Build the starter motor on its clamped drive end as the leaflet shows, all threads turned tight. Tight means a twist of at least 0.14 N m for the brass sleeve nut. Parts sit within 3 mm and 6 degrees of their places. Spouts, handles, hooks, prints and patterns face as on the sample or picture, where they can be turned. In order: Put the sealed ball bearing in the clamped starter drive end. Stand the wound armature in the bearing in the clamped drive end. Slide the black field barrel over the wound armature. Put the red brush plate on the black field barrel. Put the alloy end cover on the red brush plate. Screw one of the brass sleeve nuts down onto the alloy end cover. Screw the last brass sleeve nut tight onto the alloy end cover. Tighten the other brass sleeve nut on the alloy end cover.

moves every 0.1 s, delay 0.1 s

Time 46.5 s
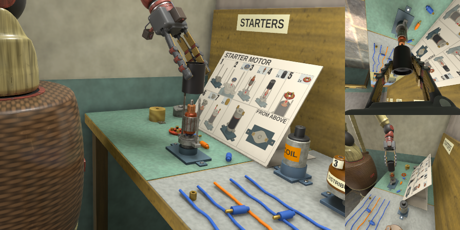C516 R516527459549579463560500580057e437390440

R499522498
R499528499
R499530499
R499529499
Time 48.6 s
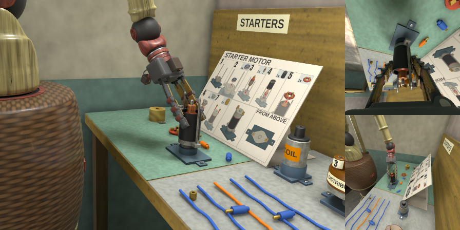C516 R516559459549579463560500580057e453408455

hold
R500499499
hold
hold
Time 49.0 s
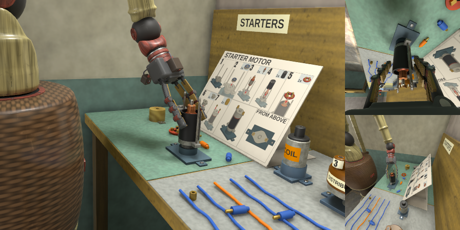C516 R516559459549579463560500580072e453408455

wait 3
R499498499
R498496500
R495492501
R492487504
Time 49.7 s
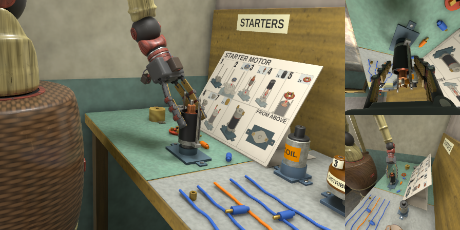C516 R515557460549579463560501580072e452407455

R488480509501501500500
R485474514502502500500
R484474519504506502500
R486479524507510504492
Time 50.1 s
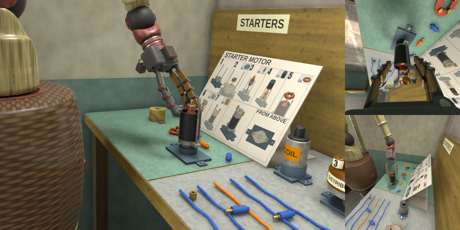C516 R509549465547581464562498578072e445401453

R491490530511516506500
R496501534515521508500
R502511537518526511500
R505517539521529512500
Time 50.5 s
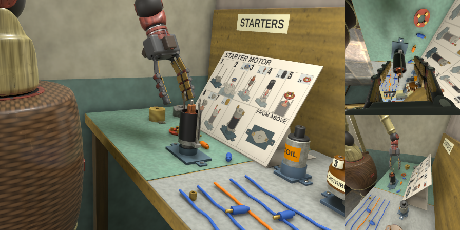C516 R507549479528591470582494558070e448400455

R506520539522529511500
R505519538521528510500
R505518533518524509500
R505518526515520507500
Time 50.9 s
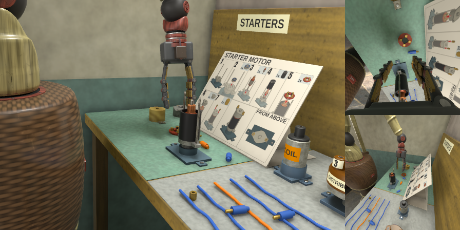C516 R509557495506599489598496521064e458405458

R503516517511514505500
R502513510508509503500
R501509505
R500506501
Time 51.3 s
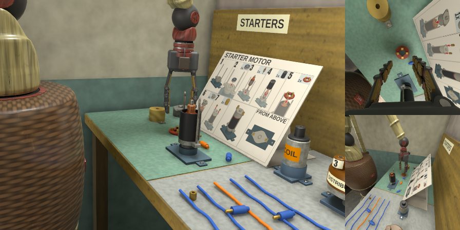C516 R510563501500600500600500507064e464409459

hold
Re510500506
R500499498
hold
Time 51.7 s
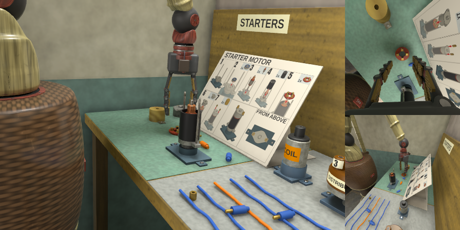C516 R510564500500600500600500507064e465409460

hold
hold
R499500499
R499503500
R499510502500501500500
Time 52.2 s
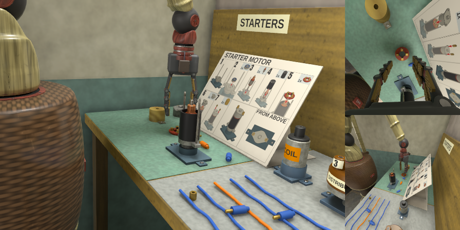C516 R510565501500600500600500507064e465409461

R499517503
R499522503
R499523502501501500500
R499519501
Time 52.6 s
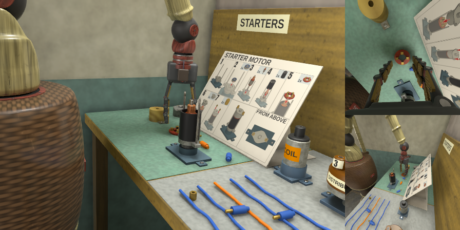C516 R510575502500600500600500505064e469415465

R499513499
R500505499
hold
R500499499
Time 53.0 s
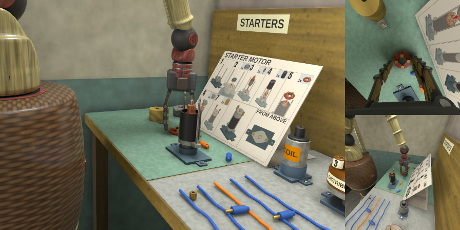C516 R510578502500600500600500505064e470418466

hold
hold
hold
R499498499500500500474
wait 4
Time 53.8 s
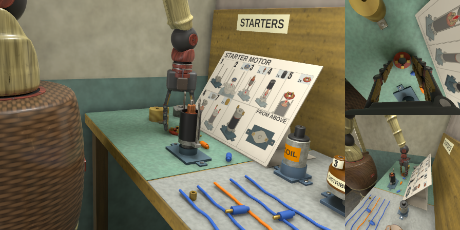C516 R510578502500600500600500505063e470418466

hold
hold
hold
hold
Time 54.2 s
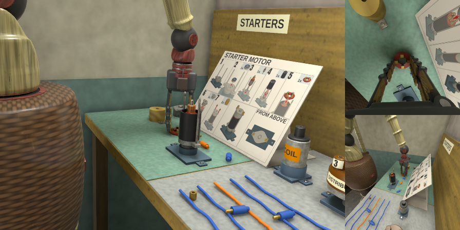C516 R510578502500600500600500505046e470418466

hold
hold
R500498498500500500490
hold
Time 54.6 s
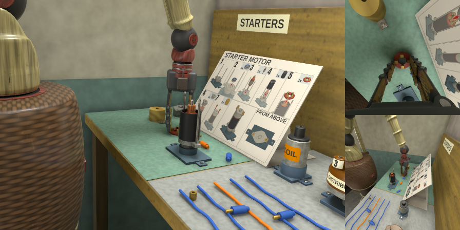C516 R510578502500600500600500505045e470418466

hold
hold
R499497499
R499495499
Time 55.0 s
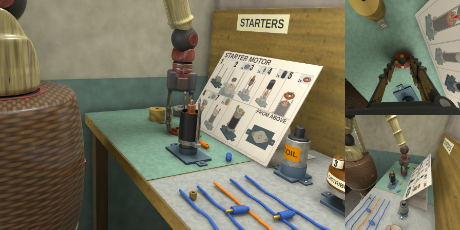C516 R510578502500600500600500505045e470418466

R500491498500499500500
R500486497
R500479494500498500500
R500472491500497500500
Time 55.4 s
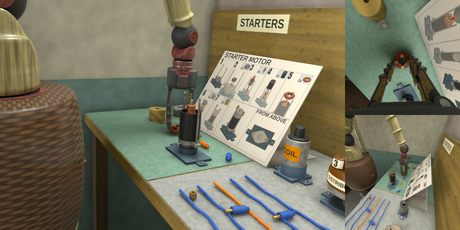C516 R510574502500600500600500506045e468415464

R501464487500495500500
R502458484500494500500
R503453481500493500500
R503451478500492501500
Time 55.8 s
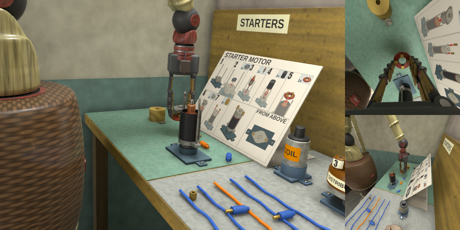C516 R511560497500600500599500514045e462404455

R504450474500492501500
R504451471500491501500
R504454468499491500500
R504458464499491500500
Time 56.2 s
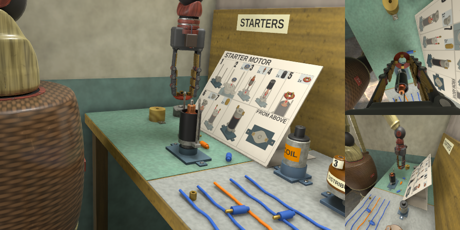C516 R512538484500600501596500527045e452393442

R505465461499491500500
R506474459499492501500
R506485460499492501500
R505495463499493500500
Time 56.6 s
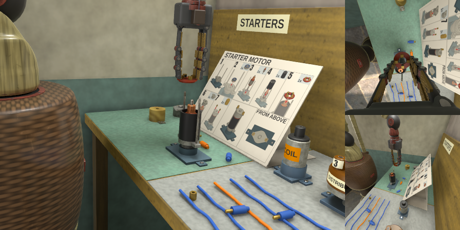C516 R515527469499600501593500538045e446388431

R504503469499495500500
R503508476499496500500
R502510484500497500500
R500510490
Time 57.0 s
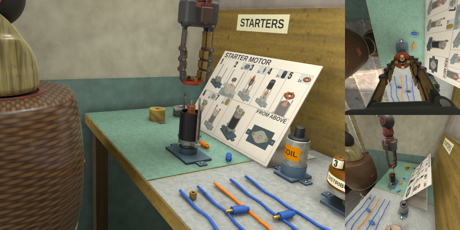C516 R516530459499600500590500544045e447388428

R499507495
R499504497
hold
hold
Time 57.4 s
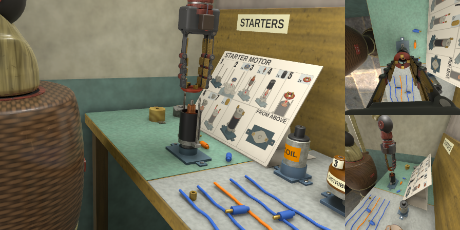C516 R516533458499600500590500544045e449389429

hold
hold
R499499499
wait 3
R500499499
hold
R501501499
R501503498499499499500
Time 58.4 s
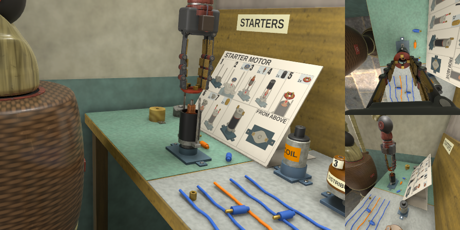C516 R517533458500600500590500544045e449389429

R501506498
R500509498
R499513499
R499516499
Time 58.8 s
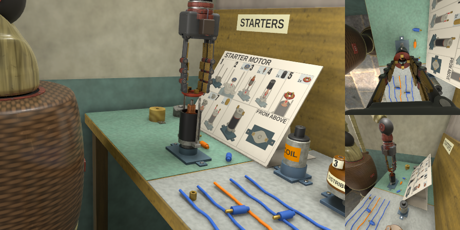C516 R517537458500600499589500545045e452391430

R499516499
R499514498
R500511498
R499508499
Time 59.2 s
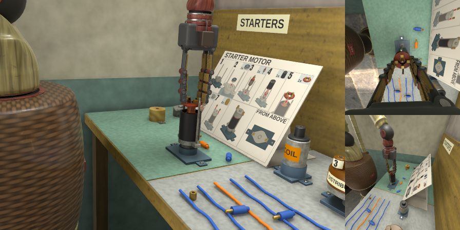C516 R517544458500600499589500545045e456393432

R499508499
R499509499
R499509499
R499508499
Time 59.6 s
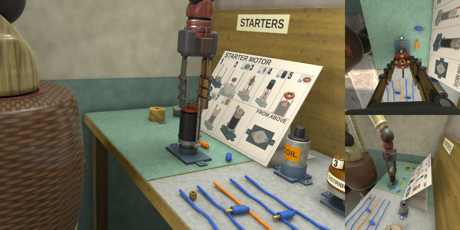C516 R517547458500600499589500545045e458395433

R499508499
R499510499
R499512499
Re515504505
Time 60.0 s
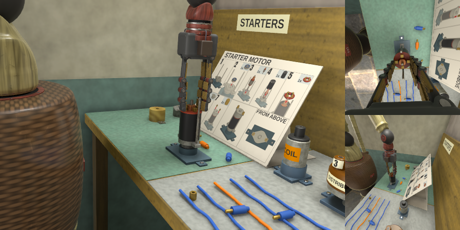C516 R517548458500600500589500545045e459396433

hold
R499510499
R499507499
R499503499
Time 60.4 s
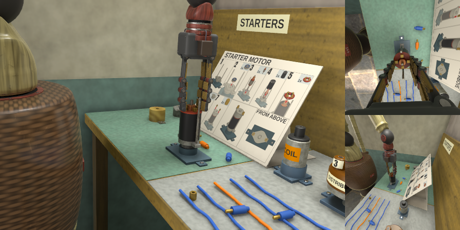C516 R517548458500600500589500545045e460395433

R499501499
R499500499
hold
hold
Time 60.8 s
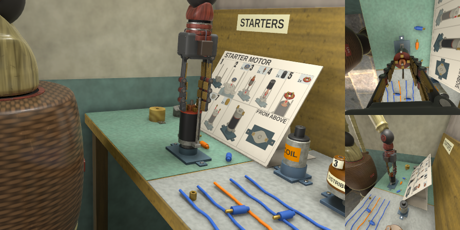C516 R517548458500600500589500545045e459395433

R499500499500500500513
hold
hold
hold
hold
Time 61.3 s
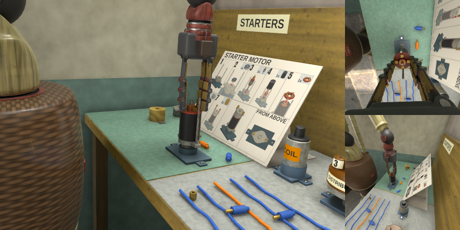C516 R517548458500600500589500545049e459395433

hold
hold
hold
hold
hold
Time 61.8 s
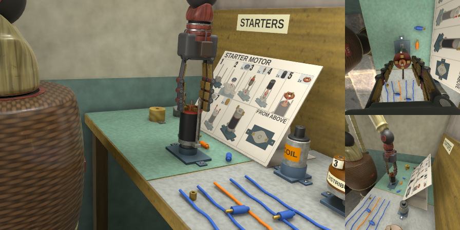C516 R517548458500600500589500545058e459395433

hold
R500497499
R500495499
R500492499
R499489500
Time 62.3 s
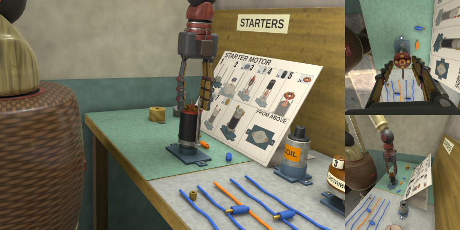C516 R517546458500600500589500545058e458394433

R498485502
R495484509500502500500
R493484517500503500522
R489488528500505500500
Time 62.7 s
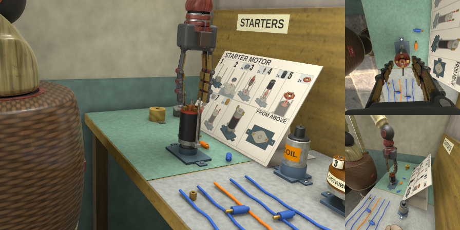C516 R515540463500600499591500542058e454392433

R487492537500506500500
R485497545500507500500
R486499551500508500500
R487501554501509500500
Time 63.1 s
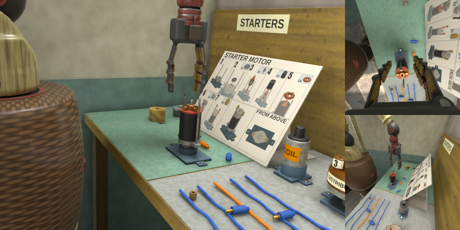C516 R510539479501600498594500534077e452392440

R490502555501509500500
R492505554501509501500
R494506555501508501500
R497507555502509500500
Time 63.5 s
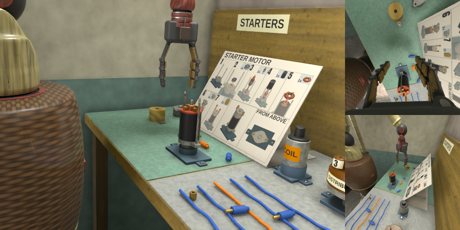C516 R507541502500600498598501522080e453397453

R500507556502509499500
R502508555501509500500
R504509555501508500500
R506511554501508500500
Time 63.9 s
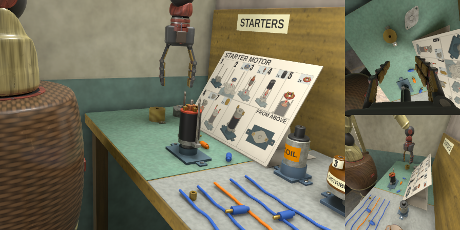C516 R507545526500600498600500510080e456406466

R507511554502509499500
R509512552502509499500
R509512549501508500500
R509513542501507500500
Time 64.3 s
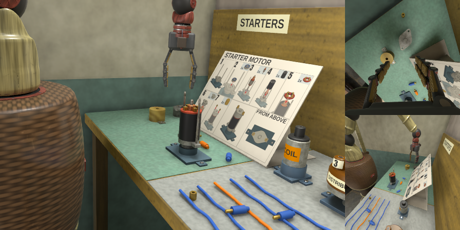C516 R510551550500600498600500496080e460418480

R507514534501506499500
R505513522502504499500
R503510513
R501507504
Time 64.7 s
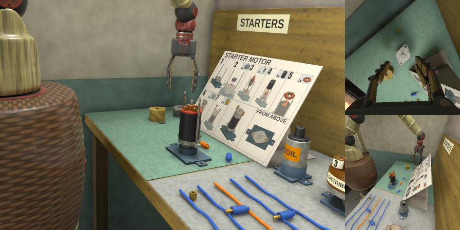C516 R512557559500600499600500492080e463427487

R500504501
R500502499
R500501499500501500500
hold
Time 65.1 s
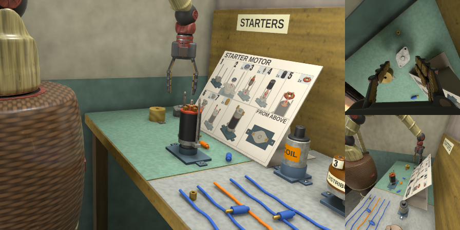C516 R512558559500600500600500491080e463428488

R499498498500500500500
hold
hold
hold
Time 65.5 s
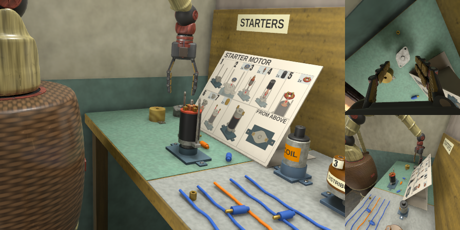C516 R512558559500600500600500491080e463428488

hold
R500500499
R500502499
R500509498
R500516498
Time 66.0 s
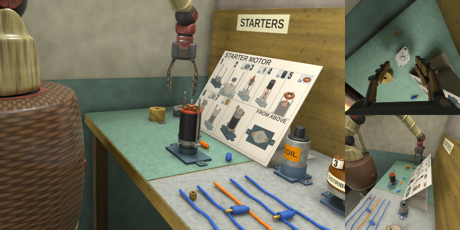C516 R512560559500600500600500491080e464429489

R500523498
R500525499501500500500
R499526498
R499522498
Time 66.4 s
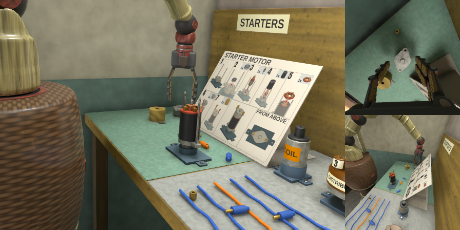C516 R513570559500600500600500491080e466435491

R499516498
R499510498
R500504499
hold
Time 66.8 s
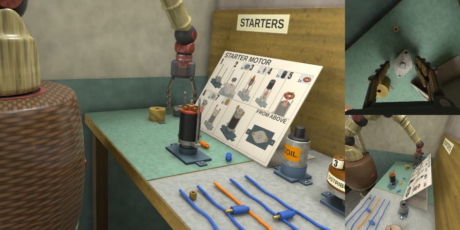C516 R513577559500600500600500491080e467439493

hold
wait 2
R499498498500500500470
hold
hold
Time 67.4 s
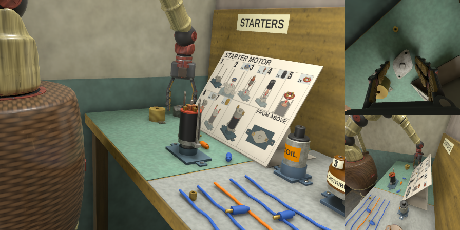C516 R513577559500600500600500491079e467439493

hold
hold
hold
hold
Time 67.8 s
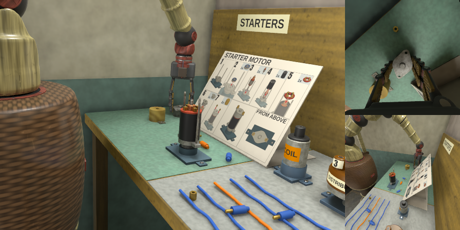C516 R513577559500600500600500491057e467439493

hold
hold
R500498499500500500492
hold
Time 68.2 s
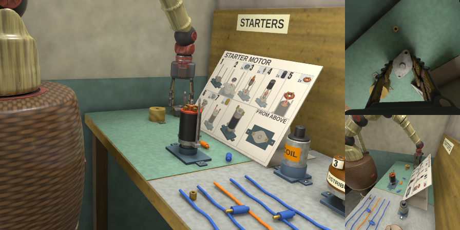C516 R513577559500600500600500491056e467439493

hold
R499498499
R499496499
R499494499
R499490498
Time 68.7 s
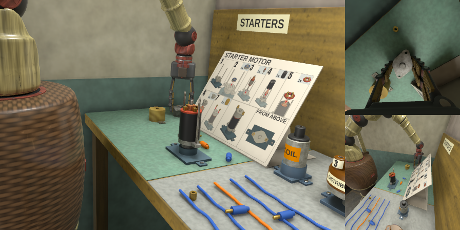C516 R513577559500600500600500491056e467438493

R499486496501499500500
R498482493501498500500
R496478489500497500500
R493474482499496500500
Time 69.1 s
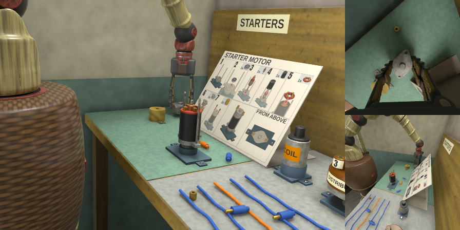C516 R512572557500600501600500493056e465433490

R491471476500494500500
R488470468500492500500
R486470461499490501500
R486469456499489501500
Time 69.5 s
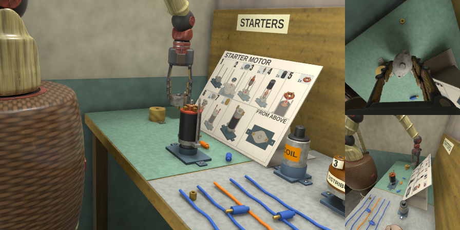C516 R508561547500600501600499502056e461419480

R486469453499488501500
R486469451499488500500
R488470450499488500500
R490471450499488501500
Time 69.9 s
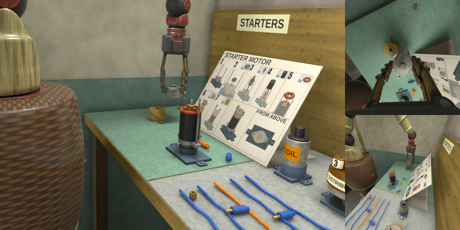C516 R503549528501600501598499519056e454405466

R492472449499487501500
R495473448499487501500
R498474447499488500500
R501476447499488500500
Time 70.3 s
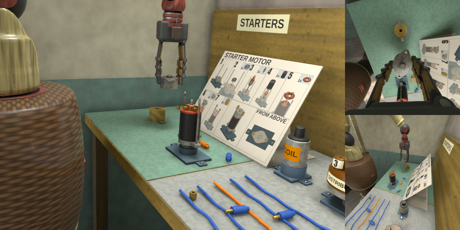C516 R500538508500600501593500536056e447394450

R504478446499488500500
R508480446499488501500
R513483447499488501500
R518486449499488500500
